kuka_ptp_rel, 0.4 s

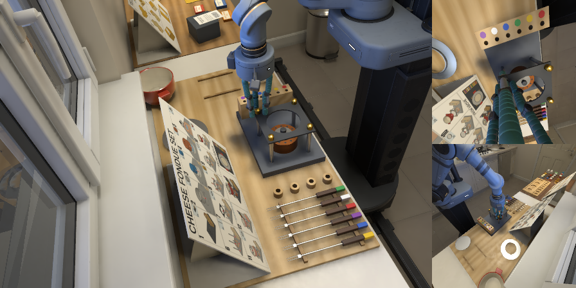R joints 26 -67 33 106 -13 48 94, 475 172 945, 0 0 -100, -91 -42 0, 28. Torso joints 793. Base. Camera 694 929 1662, -7 -68 -73, -96 24 -13

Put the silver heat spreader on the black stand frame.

PTP_REL {A1 -0.48, A2 0.67, A3 -2.51, A4 -0.27, A5 -0.94, A6 3.27, A7 -1.12}
GRIP(67.7)
